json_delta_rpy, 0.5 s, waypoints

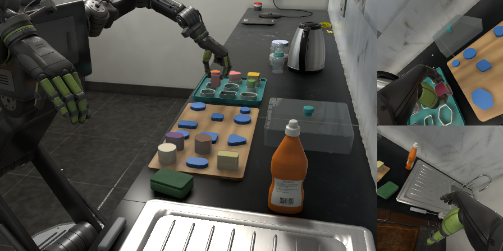R 451 -329 290, 0 0 -100, 100 0 0, 96, tips 15 -12 123, 21 106 124, 4 106 125, -13 107 122, -28 104 102. L 388 455 112, 0 0 -100, -96 -28 0, 29, tips 15 -26 124, 24 -69 125, 7 -69 125, -10 -42 56, -22 -42 51. Base. Camera 1033 -844 602, -46 78 -43, 87 50 -1

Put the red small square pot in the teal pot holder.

{"right": {"position": {"x": -0.5, "y": 0.1, "z": 0.3}, "thumb": {"thumb_x": -0.1, "thumb_y": 0.0, "thumb_z": 0.0}}, "left": {"position": {"x": -73.4, "y": 111.7, "z": -14.6}, "rotation": {"roll": 0.0, "pitch": 0.1, "yaw": 0.1}, "grip": 0.14, "thumb": {"thumb_x": 1.9, "thumb_y": -20.8, "thumb_z": -5.6}, "index": {"index_x": -1.3, "index_y": 10.7, "index_z": -2.8}, "middle": {"middle_x": -0.6, "middle_y": 11.0, "middle_z": -3.7}, "ring": {"ring_x": -0.1, "ring_y": 0.7, "ring_z": 0.2}, "little": {"little_x": 0.6, "little_y": 0.9, "little_z": 0.7}}}
